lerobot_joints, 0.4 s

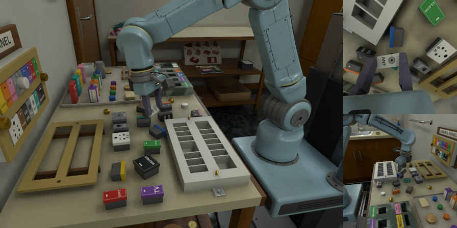R joints -7 22 -9 97 -13 82 12, 522 26 82, -13 12 -98, 66 75 0, 43. Torso joints 322. Camera 576 600 388, -17 -86 -48, -98 19 2
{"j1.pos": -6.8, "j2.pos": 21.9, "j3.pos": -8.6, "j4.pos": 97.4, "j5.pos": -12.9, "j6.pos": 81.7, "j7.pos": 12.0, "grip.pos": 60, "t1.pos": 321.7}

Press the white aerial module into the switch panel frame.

{"j1.pos": -3.7, "j2.pos": 16.9, "j3.pos": -8.7, "j4.pos": 110.0, "j5.pos": 5.4, "j6.pos": 86.7, "j7.pos": 19.3, "grip.pos": 47, "t1.pos": 321.7}
